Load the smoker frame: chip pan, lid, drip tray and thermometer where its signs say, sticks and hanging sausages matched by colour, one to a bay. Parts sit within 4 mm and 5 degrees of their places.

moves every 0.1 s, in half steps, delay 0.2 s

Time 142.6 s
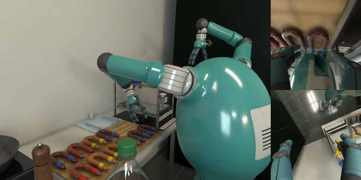C513 R604523561500600500417500444126t500425646i512574647m488574647e673496560 L512604512543581461559508580082t500550645i512451646m488451646e468519472

hold
hold
L503508500
L504518498
L506532497501500501500
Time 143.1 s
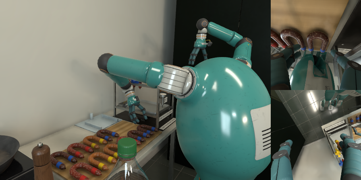C513 R604523561500600500417500444126t500425646i512574647m488574647e673496560 L512604512543581461558508581082t500550645i512451646m488451646e468519473

L506540497
L504540496501500501500
L503534497
L501524499
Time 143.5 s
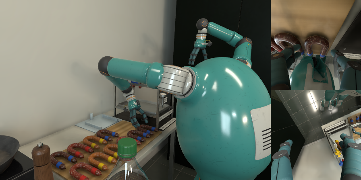C513 R604523561500600500417500444126t500425646i512574647m488574647e673496560 L513612511543582461558508581082t500550645i512451646m488451646e468523474

L503514500e504504507
L506508500499500499500
L508502497497500497500
hold
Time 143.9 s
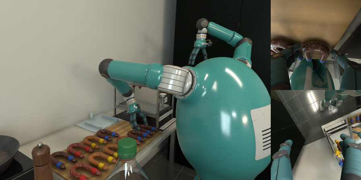C513 R604523561500600500417500444126t500425646i512574647m488574647e673496560 L513616511543582462558508581082t500550645i512451646m488451646e469526475

hold
L500500500
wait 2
Lt500497500i500505500m500506500
hold
Li500505500
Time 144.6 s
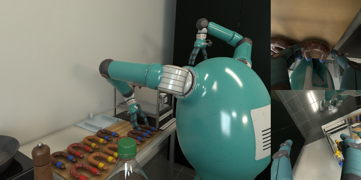C513 R604523561500600500417500444126t500425646i512574647m488574647e673496560 L514616511543581461558508581082t500550645i512451646m488451646e469526476

Lt500497500i500505500m500505500
Lt500501500i500505500m500505500
Li500501500m500501500
Lt500494500i500504500m500504500
Lt500485500i500509500m500509500
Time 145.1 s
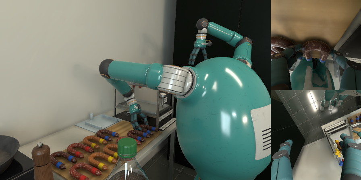C513 R604523561500600500417500444126t500425646i512574647m488574647e673496560 L514616510543581461558508581074t500548645i512456646m488457646e469526476

Lt500480498i500513499m500513499
Li500513499
L500498500503500503500t500480497i500515498m500515498
L497494500506500505500
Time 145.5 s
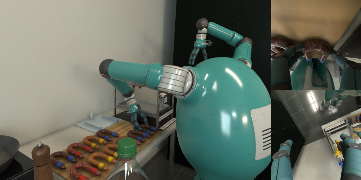C513 R604523561500600500417500444126t500425646i512574647m488574647e673496560 L514616511543581461558508581071t500546646i512458647m488459646e469526476

L494488503510500512500t500481498i500516498
L492478506515498522500
L488474510519498529500
L482472513521500531500
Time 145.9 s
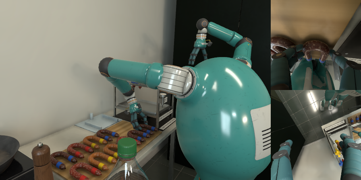C513 R604523561500600500417500444126t500425646i512574647m488574647e673496560 L514615511539585464558508581067t500544645i512459647m488461646e469523475

L478472515522502532500
L475474518522500532500
L472474521522500532500e518442498
L469474521522500532500
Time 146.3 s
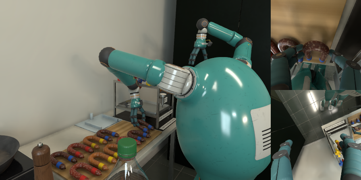C513 R604523561500600500417500444126t500425646i512574647m488574647e673496560 L510610514519596478556508583066t500543645i512459647m488461646e470511473

L465460522518500525500
L458436524507500513500
L458412515502500504500
L465398502
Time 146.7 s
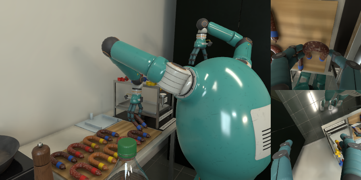C513 R604523561500600500417500444126t500425646i512574647m488574647e673496560 L503604519497600493554507584065t500543645i512459647m488462646e473500472

L474392492e500452448
L483392489e504452452
L490394490503504500500
L498400493507514501500
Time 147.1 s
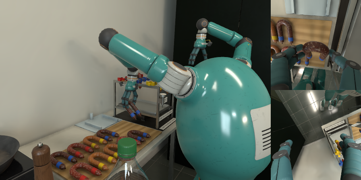C513 R604523561500600500417500444126t500425646i512574647m488574647e673496560 L494583520495600494554507584065t500543645i512459647m488462646e472491461

L503400497513524504500
L506410500516530504500
L507416507519532504500e506476456
L512418511519532504500
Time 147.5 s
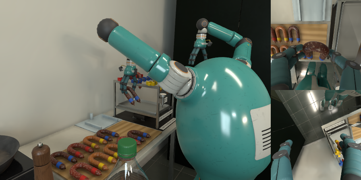C513 R604523561500600500417500444126t500425646i512574647m488574647e673496560 L493560519493600501562503578065t500543645i512459647m488462646e473483450

L513420515519532504500
L513426518520532502500
L516430524520532502500
L519434529519532504500
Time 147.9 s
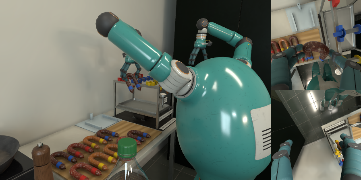C513 R604523561500600500417500444126t500425646i512574647m488574647e673496560 L495542521493598517579495561065t500543645i512459647m488462646e474479441

L524442536520532505500
L528450543520532505500
L527458550520534502500e509492517
L528468554520534502500
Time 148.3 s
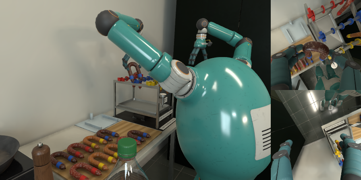C513 R604523561500600500417500444126t500425646i512574647m488574647e673496560 L500528528496594533592490539065t500543645i512459647m488462646e474478439

L530476559520532505500
L532486563520532505500
L533492567520532502500
L533496570520532502500
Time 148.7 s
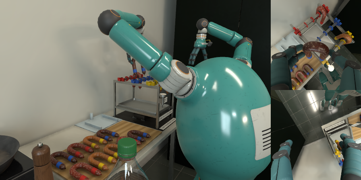C513 R604523561500600500417500444126t500425646i512574647m488574647e673496560 L506520540503588547599489513065t500543645i512459647m488462646e476477444

L535502571521532504500
L537508571520532505500e506516547
L537512571520532505500e506520549
L538514574521532504500e504526554
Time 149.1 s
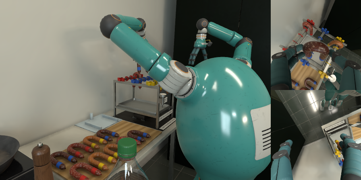C513 R604523561500600500417500444126t500425646i512574647m488574647e673496560 L514519555514580558599492487065t500543645i512459647m488462646e476481454

L536516573520532502500
L536524570519532504500
L531522557516526504500
L521516539511518502500
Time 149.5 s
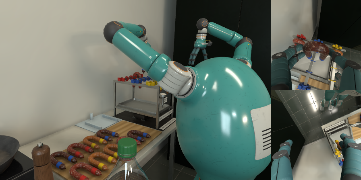C513 R604523561500600500417500444126t500425646i512574647m488574647e673496560 L522522571527572564593498463065t500543645i512459647m488462646e477486466

L513508521507510501500
hold
L500500500501500499500
hold
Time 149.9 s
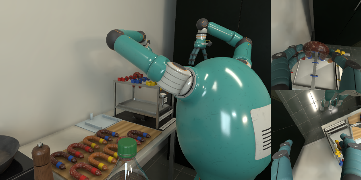C513 R604523561500600500417500444126t500425646i512574647m488574647e673496560 L527526581535567566586504450065t500543645i512459647m488462646e478493474

hold
L500498500
hold
hold
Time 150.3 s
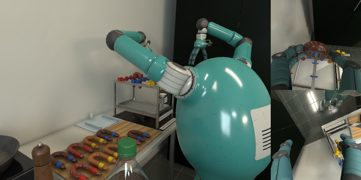C513 R604523561500600500417500444126t500425646i512574647m488574647e673496560 L527526581536566566586504450065t500543645i512459647m488462646e478493474

hold
L500506500501498499500
L501518499503494497500
L501538499501492496500
L500556500501494496500
L499574501503496497500e492516500
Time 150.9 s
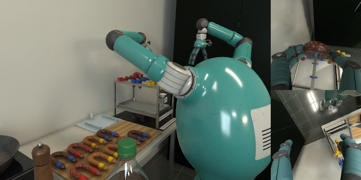C513 R604523561500600500417500444126t500425646i512574647m488574647e673496560 L528527581535565567587503452065t500543645i512459647m488462646e478493473

L500580500e493518504
L501574499e496520510
L500568500e496522510
L500548500e499514507
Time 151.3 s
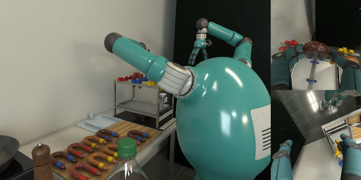C513 R604523561500600500417500444126t500425646i512574647m488574647e673496560 L528542581534564569589502455065t500543645i512459647m488462646e476497474

L499536499e499512507
L500522500e500504503
L500512500
hold
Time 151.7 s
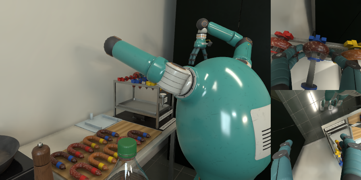C513 R604523561500600500417500444126t500425646i512574647m488574647e673496560 L528554581534564569589501455065t500543645i512459647m488462646e475500475

hold
hold
hold
hold
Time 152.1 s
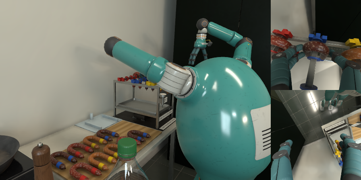C513 R604523561500600500417500444126t500425646i512574647m488574647e673496560 L528555581534564569589502455065t500543645i512459647m488462646e476500475

Lt500491499i500508499m500506499
Lt500501500i500501500m500501500
Lt500502500i500498500m500499500
Lt500502500i500497500m500497500
Lt500503500i500497500m500496500
Lt500506500i500494500m500491500
Lt500506500i500494500m500491500
Lt500502500i500496500m500494500
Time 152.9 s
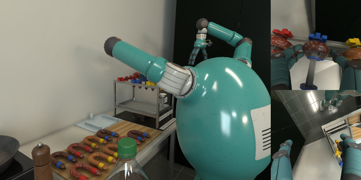C513 R604523561500600500417500444126t500425646i512574647m488574647e673496560 L528555581534564569589502455072t500546645i512456647m488459646e476500475

Li500499500m500498500
hold
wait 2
L498492496
L494482489
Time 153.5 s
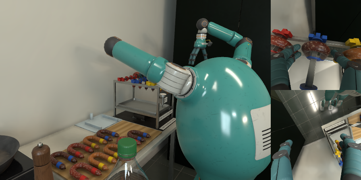C513 R604523561500600500417500444126t500425646i512574647m488574647e673496560 L528555581534564569589502455082t500550645i512451647m488451646e476500476

L488466481497500500500
L482456472494498497500
L474452467484492493500
L466456466476486491500
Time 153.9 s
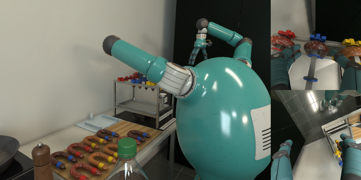C513 R604523561500600500417500444126t500425646i512574647m488574647e673496560 L526550578534565568589501455082t500550645i512451647m488451646e474499473

L461462463470482488500
L456470459468482487500
L452478455468484487500
L449486452470484488500
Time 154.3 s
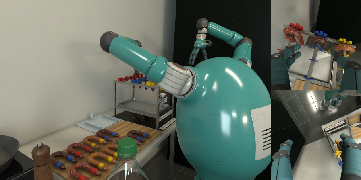C513 R604523561500600500417500444126t500425646i512574647m488574647e673496560 L518541570532574559593487466082t500550645i512451647m488451646e472495466

L450494451469484490500e497486477
L449498449467482491500e498486479
L450504448467482491500
L450510445467484491500
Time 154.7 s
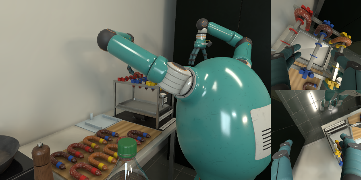C513 R604523561500600500417500444126t500425646i512574647m488574647e673496560 L507539559533583545594472482082t500550645i512451647m488451646e471493461

L449516443467484491500
L450522442466484493500
L453530442466484493500
L453534442467484494500
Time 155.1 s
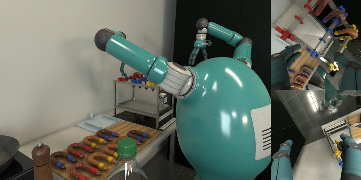C513 R604523561500600500417500444126t500425646i512574647m488574647e673496560 L496541546534590528593464502082t500550645i512451647m488451646e469493456

L454540440466484495500e493508487
L456546442467484497500e494506492
L456552445467482497500
L457560446466482498500
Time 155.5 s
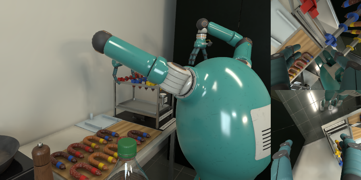C513 R604523561500600500417500444126t500425646i512574647m488574647e673496560 L486550533536593509590463523082t500550645i512451647m488451646e467495453

L459566447466482501500
L459570447468482502500
L459574447468480502500
L460576449468480502500
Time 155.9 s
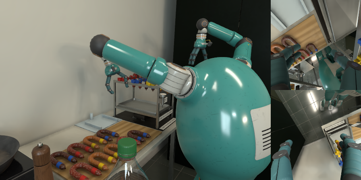C513 R604523561500600500417500444126t500425646i512574647m488574647e673496560 L477563521537592491585470543082t500550645i512451647m488451646e465499453

L459580450470480502500e495526511
L460582449469480504500e495530511
L460582449470478505500e492540512
L459584447472478506500e492544512
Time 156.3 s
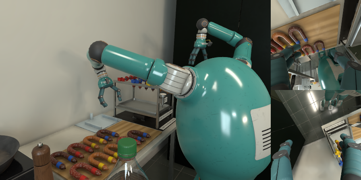C513 R604523561500600500417500444126t500425646i512574647m488574647e673496560 L468580509539589475577483561082t500550645i512451647m488451646e463506454

L459580450475478506500e495542511
L463576454476480505500
L474558467482484505500
L484534479489490503500
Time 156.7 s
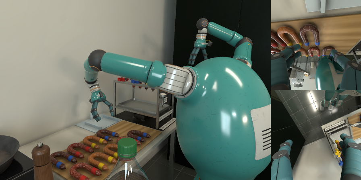C513 R604523561500600500417500444126t500425646i512574647m488574647e673495559 L460598497541583463566501575082t500550645i512451647m488451646e461515456

L491516489494496503500
hold
hold
hold
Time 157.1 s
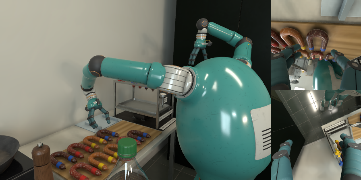C513 R604523561500600500417500444126t500425646i512574647m488574647e673496560 L457605493542581459561508579082t500550645i512451647m488451646e461521458

hold
L503508500501498499500
L504520498
L504534496500496500500
L506542497500494500500
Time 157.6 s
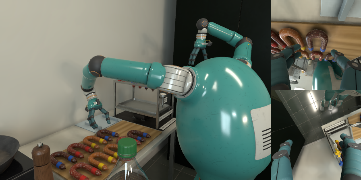C513 R604523561500600500417500444126t500425646i512574647m488574647e673496560 L457606493543581460560507579082t500550645i512451647m488451646e461521458

L506540497
L503536497
L501526499
L501516499
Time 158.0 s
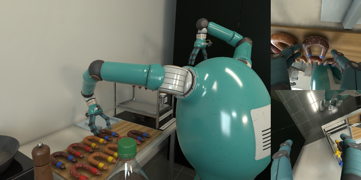C513 R604523561500600500417500444126t500425646i512574647m488574647e673496560 L458614492544581461558507581082t500550645i512451647m488451646e461526459

L500506500
L500502500
hold
hold
hold
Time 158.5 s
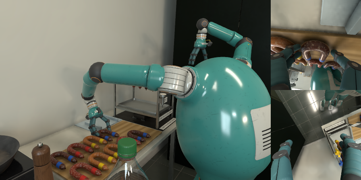C513 R604523561500600500417500444126t500425646i512574647m488574647e673496559 L458617492544581461558507581082t500550645i512451647m488451646e461528459

Lt500495500i500505500m500506500
hold
Li500505500m500506500
Li500505500m500506500
Lt500502500i500501500m500500501
Lt500495500i500504500m500505500
Lt500487500i500509500m500510500
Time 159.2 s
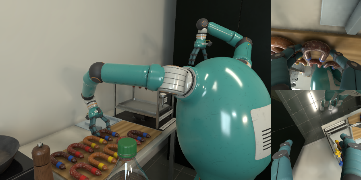C513 R604523561500600500417500444126t500425646i512574647m488574647e673496560 L458617492544581461558507581074t500547645i512456647m488457646e461528459

Lt500481499i500513499m500514499
L500500500502500504500
L501496499504500507500t500480497i500515498m500516498
L500488497509500514500i500516498
L501480499515500522500m500516498e493442461
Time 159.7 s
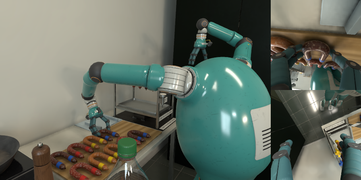C513 R604523561500600500417500444126t500425646i512574647m488574647e673496560 L458617492543582462558508581069t500544646i512458647m488459647e461528459

L503474497521500528500
L506472497522502532500
L504472498522500532500
L504476498521500531500
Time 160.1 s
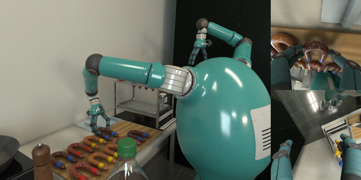C513 R604524561500600500417500444126t500425646i512574647m488574647e673496560 L459613492530591471557508582066t500543645i512459647m488460646e459517451

L504478496521500531500e500474442
L504478496522500532500e500482439
L507456501519500523500e504478452
L510422510509500511500e509468464
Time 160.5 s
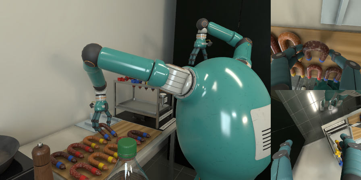C513 R604523561500600500417500444126t500425646i512574647m488574647e673496560 L459608492506599486555508583066t500543645i512459647m488460646e459508438

L513396518e512462478
L521392525i500515498m500511499e515464490
L526394530e514464502
L529398536
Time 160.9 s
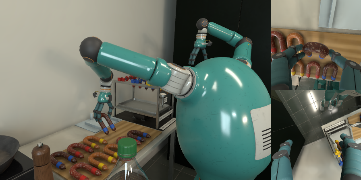C513 R604523561500600500417500444126t500425646i512574647m488574647e673496560 L461593494495600495554507584064t500542645i512459647m488463646e461502430

L532402541503504500500
L534408540507512501500
L535414539513522501500
L532422539517528502500
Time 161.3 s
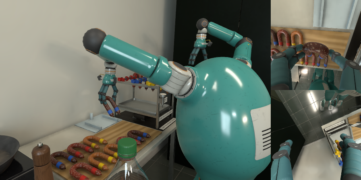C513 R604523561500600500417500444126t500425646i512574647m488574647e673496560 L467571501495600495555507583064t500542645i512459647m488463647e464494432

L531430537519530504500e513476495
L532430539520532502500
L534432540520534502500
L532434539521534504500
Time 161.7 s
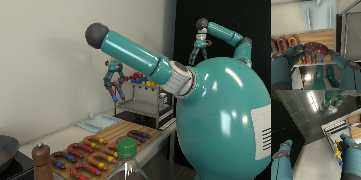C513 R604523561500600500417500444126t500425646i512574647m488574647e673496560 L474553510493599508570499571064t500542645i512459647m488463647e467489432

L534436540521532504500
L534440540521532504500
L534444543519532504500
L534446546519532504500e510484512
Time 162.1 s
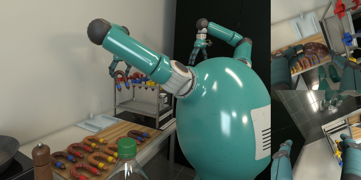C513 R604523561500600500417500444126t500425646i512574647m488574647e673496560 L481539519494597526586491551064t500542645i512459647m488463647e468486431

L537452548521534504500
L538458550521534504500
L540468551521532504500
L541476555521532504500
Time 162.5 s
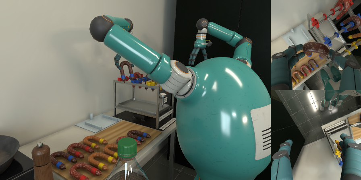C513 R604523561500600500417500444126t500425646i512574647m488574647e673496560 L489527529500591541596488526064t500542645i512459647m488463647e470484434

L541484558521532504500
L543490560520532502500
L544494561520532502500e504504537
L546500562521534504500e503508538
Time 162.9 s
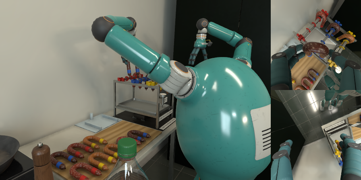C513 R604523561500600500417500444126t500425646i512574647m488574647e673496560 L498521542509584554599489500064t500542645i512459647m488463647e470484440

L546506562520534505500e501514542
L547512561520532505500
L547518561521532504500
L546520560520532502500
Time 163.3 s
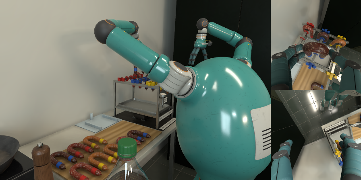C513 R604523561500600500417500444126t500425646i512574647m488574647e673495559 L508521555521576562596494474064t500542645i512459647m488463647e471486450

L538520550517526502500
L528514535511518502500
L515506517507508501500
L506502505
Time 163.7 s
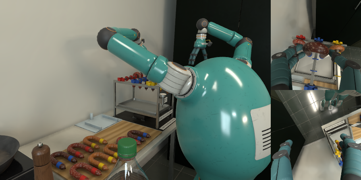C513 R604523561500600500417500444126t500425646i512574647m488574647e673495560 L518525568534567566588501453064t500542645i512459647m488463647e471492461

hold
L499500501500500500500
hold
L500500500
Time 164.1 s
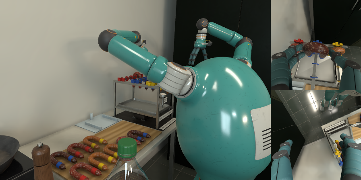C513 R604523561500600500417500444126t500425646i512574647m488574647e673495559 L520525570536565566586503450064t500542645i512459647m488463647e471494463

hold
hold
L500504497496498502500
L500512497493494502500
L501532499492492503500e512486508
